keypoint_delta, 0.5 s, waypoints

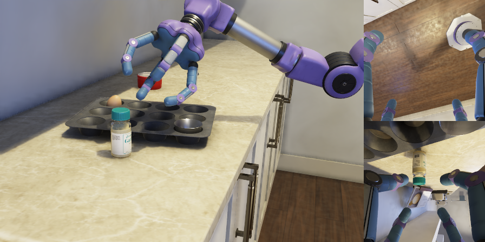R -63 209 881, -45 58 -68, 36 -58 -73, 90, tips 0 -55 179, 54 0 179, 0 55 179, -55 0 178. L 347 71 270, 0 100 0, -10 0 99, 195, tips 0 110 179, 110 0 179, 0 -110 179, -110 0 179. Camera 356, 1 31 95, 100 -4 0

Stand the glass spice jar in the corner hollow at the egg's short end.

R475504483496493495493497502t500502500i499500501m500498500r501500500 L500500500500500500500500500
